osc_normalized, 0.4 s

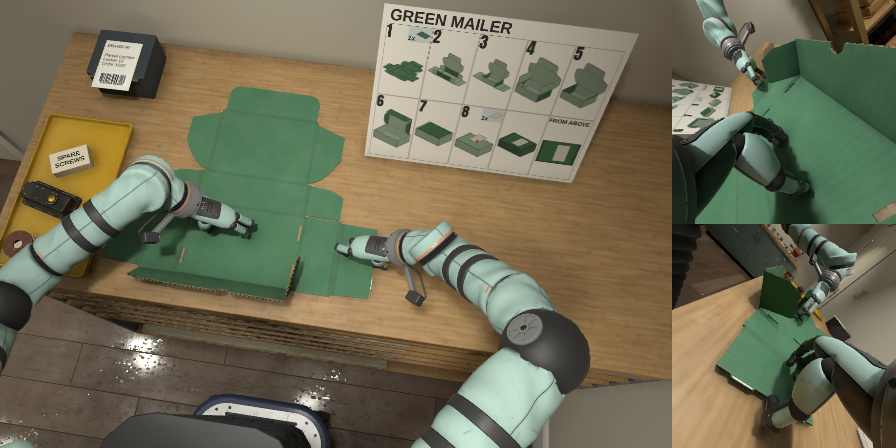R 493 -208 9, 3 13 -99, 19 97 13, 29, tips 13 9 92, 13 66 91, 5 36 63. L 511 50 14, 0 0 -100, -7 100 0, 55, tips 12 -4 105, 18 -72 105, 3 -71 105. Base. Camera 214 -199 950, 34 5 -94, 14 -99 0

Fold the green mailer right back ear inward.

[-0.002, 0.002, 0.053, 0.039, -0.001, 0.002, 0.70, 0.009, 0.017, -0.019, 0.000, 0.000, 0.000, 0.000, 0.000, 0.000, 0.000, 0.000, 0.000, 0.000, 0.000, 0.000, -0.45, 0.000, 0.000, 0.000, 0.000, 0.000, 0.000, 0.000, 0.000, 0.000, 0.000, 0.000, 0.000]
